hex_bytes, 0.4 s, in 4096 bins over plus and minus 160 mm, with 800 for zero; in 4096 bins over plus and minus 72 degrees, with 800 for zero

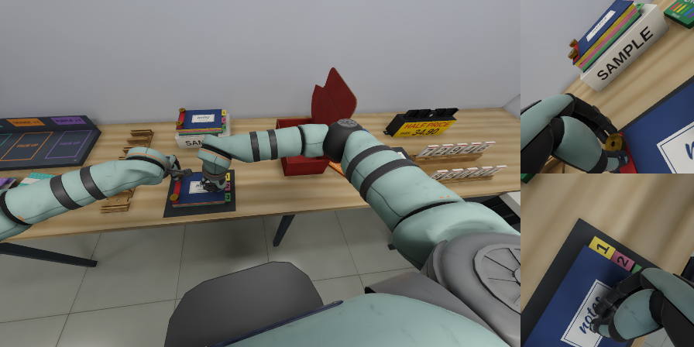R -163 493 293, -77 62 14, 61 78 -12, 4, tips 13 31 105, 18 48 105, 3 47 106. L -259 492 325, 0 100 0, 30 0 -96, 20, tips 13 -23 105, 18 -56 105, 3 -55 105. Base. Camera 544, 3 82 57, 100 -4 0

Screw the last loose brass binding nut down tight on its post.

7FC7FD802800800800C2E8008008008008008008008008007FB81780C7F2805CF2FCE81E6FC7847F48BA7B780A83E7D7800800800
